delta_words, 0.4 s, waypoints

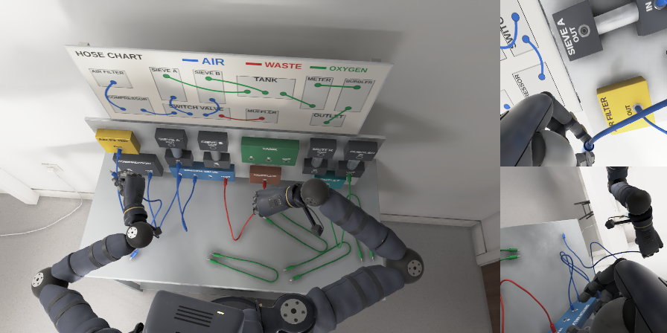R 40 1072 364, -14 91 39, -94 0 -35, 18, tips 15 23 124, 15 70 126, 7 43 74, -10 40 66, -22 40 59. L -412 1054 450, -80 26 53, -49 22 -85, 0, tips 11 -35 124, 16 -57 126, 7 -45 63, -10 -43 56, -22 -42 51. Base. Camera 1442, 0 91 42, 100 1 0

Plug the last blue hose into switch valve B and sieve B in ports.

R right 0 open 1t500500500i500500500m500500500r500500500l500500500 L right 42 up 121 away 22 tipaway 5 cw 17 tipleft 1 close 1t508469486i506533483r500500500l501501500 B500500500
